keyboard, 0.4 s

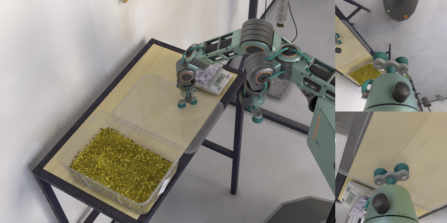R -20 1422 1219, -1 100 1, -95 0 -31, 0. L 183 1109 901, 0 100 0, 23 0 -97, 40. Camera 1459, -5 77 64, 100 7 0

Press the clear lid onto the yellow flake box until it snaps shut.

R> a1 r93 s2
